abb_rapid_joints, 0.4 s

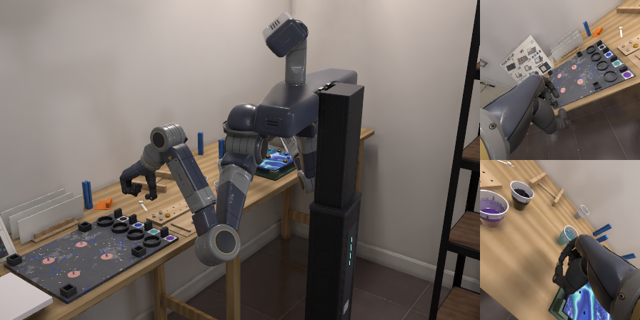R joints 86 19 -42 105 40 -90 -38, 388 -422 86, 0 0 -100, 99 10 0, 2, tips 17 34 106, 18 57 108, 7 45 62, -10 43 56, -22 42 51. L joints 98 56 -47 127 74 -106 7, 322 380 274, 0 0 -100, -100 0 0, 15, tips 17 -26 107, 17 -68 108, 6 -44 74, -10 -40 66, -21 -39 60. Torso joints 619. Base. Camera -589 1463 934, 45 -82 -36, -88 -48 0
T_ROB_R: MoveAbsJ [85.6,19.2,-41.7,104.9,39.5,-90.4,-37.6], vmax, fine, tool0;
T_ROB_R: g_MoveTo 2.0;
T_ROB_R: Set_thumb [17.5,33.8,106.3];
T_ROB_R: Set_index [18.4,56.8,108.3];
T_ROB_R: Set_middle [6.7,44.7,62.4];
T_ROB_R: Set_ring [-10.2,43.3,55.5];
T_ROB_R: Set_little [-21.9,41.6,50.7];
T_ROB_L: MoveAbsJ [97.9,56.3,-46.6,126.8,74.0,-105.5,6.9], vmax, fine, tool0;
T_ROB_L: g_MoveTo 15.1;
T_ROB_L: Set_thumb [17.5,-25.9,106.6];
T_ROB_L: Set_index [17.1,-68.3,107.6];
T_ROB_L: Set_middle [6.3,-43.6,73.8];
T_ROB_L: Set_ring [-9.5,-40.0,65.8];
T_ROB_L: Set_little [-20.9,-38.8,59.7];
Set_torso [619.4];
Set_base [0.0,0.0,0.0];

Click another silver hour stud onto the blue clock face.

T_ROB_R: MoveAbsJ [90.9,31.3,-37.0,87.0,49.0,-88.2,-49.5], vmax, fine, tool0;
T_ROB_R: g_MoveTo 0.1;
T_ROB_R: Set_thumb [17.8,38.8,104.0];
T_ROB_R: Set_index [19.5,50.1,104.7];
T_ROB_R: Set_middle [6.7,44.7,62.3];
T_ROB_R: Set_ring [-10.3,43.6,55.3];
T_ROB_R: Set_little [-21.4,41.8,51.4];
T_ROB_L: MoveAbsJ [97.9,56.3,-46.7,126.8,73.9,-105.5,6.9], vmax, fine, tool0;
T_ROB_L: Set_thumb [17.4,-25.6,106.6];
T_ROB_L: Set_middle [6.3,-43.8,73.3];
T_ROB_L: Set_ring [-9.6,-39.9,65.7];
T_ROB_L: Set_little [-20.6,-38.8,59.7];
